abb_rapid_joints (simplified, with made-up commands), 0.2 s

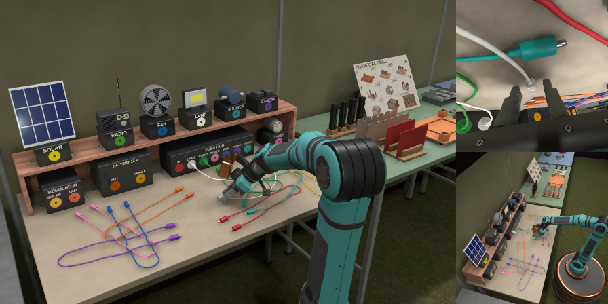R joints 4 -11 130 51 54 -96, 568 108 21, 31 61 -73, -89 45 0, 34. Base. Camera -638 446 819, 86 -25 -45, -28 -96 -1
MoveAbsJ [3.7,-10.6,129.7,51.3,53.6,-96.0], v10, fine, tool0;
g_MoveTo 34.4;
Set_base [0.0,0.0,0.0];

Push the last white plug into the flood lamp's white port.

MoveAbsJ [3.6,-10.5,129.7,51.3,53.6,-95.9], v10, fine, tool0;
g_MoveTo 3.5;
